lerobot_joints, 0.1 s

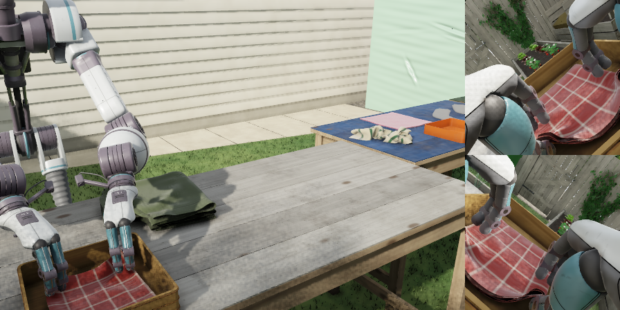R joints 60 10 -30 69 15 -49 14, 953 -65 847, 27 5 -96, 94 21 27, 27, tips 21 34 153, 30 82 154, 6 82 154. L joints 60 12 -28 68 19 -49 10, 953 85 846, 25 -6 -97, -94 23 -26, 28, tips 21 -34 153, 30 -82 154, 6 -82 154. Torso joints 508. Base. Camera 1787 -116 1383, -81 49 -33, 52 85 -2
{"right_j1.pos": 59.6, "right_j2.pos": 10.3, "right_j3.pos": -29.8, "right_j4.pos": 68.5, "right_j5.pos": 14.5, "right_j6.pos": -49.5, "right_j7.pos": 14.3, "right_grip.pos": 23, "right_thumb_x.pos": 21.1, "right_thumb_y.pos": 34.1, "right_thumb_z.pos": 153.1, "right_index_x.pos": 29.9, "right_index_y.pos": 81.5, "right_index_z.pos": 154.2, "right_middle_x.pos": 5.8, "right_middle_y.pos": 81.7, "right_middle_z.pos": 154.5, "left_j1.pos": 59.5, "left_j2.pos": 11.6, "left_j3.pos": -28.5, "left_j4.pos": 68.3, "left_j5.pos": 18.6, "left_j6.pos": -49.2, "left_j7.pos": 10.0, "left_grip.pos": 23, "left_thumb_x.pos": 20.9, "left_thumb_y.pos": -33.8, "left_thumb_z.pos": 153.2, "left_index_x.pos": 30.1, "left_index_y.pos": -82.0, "left_index_z.pos": 154.4, "left_middle_x.pos": 6.0, "left_middle_y.pos": -81.7, "left_middle_z.pos": 154.0, "t1.pos": 508.3, "forward.pos": 0.0, "left.pos": 0.0, "turn_left.pos": 0.0}

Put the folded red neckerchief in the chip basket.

{"right_j1.pos": 59.7, "right_j2.pos": 10.5, "right_j3.pos": -29.7, "right_j4.pos": 69.4, "right_j5.pos": 14.7, "right_j6.pos": -50.4, "right_j7.pos": 14.4, "right_grip.pos": 22, "right_thumb_x.pos": 21.2, "right_thumb_y.pos": 34.4, "right_thumb_z.pos": 153.2, "right_index_x.pos": 30.0, "right_index_y.pos": 81.5, "right_index_z.pos": 154.2, "right_middle_x.pos": 5.8, "right_middle_y.pos": 82.2, "right_middle_z.pos": 154.8, "left_j1.pos": 59.6, "left_j2.pos": 11.7, "left_j3.pos": -28.4, "left_j4.pos": 69.2, "left_j5.pos": 18.6, "left_j6.pos": -50.2, "left_j7.pos": 10.2, "left_grip.pos": 22, "left_thumb_x.pos": 21.8, "left_thumb_y.pos": -34.6, "left_thumb_z.pos": 153.0, "left_index_x.pos": 30.1, "left_index_y.pos": -81.9, "left_index_z.pos": 154.4, "left_middle_x.pos": 6.1, "left_middle_y.pos": -82.3, "left_middle_z.pos": 153.8, "t1.pos": 508.3, "forward.pos": 0.0, "left.pos": 0.1, "turn_left.pos": 0.0}
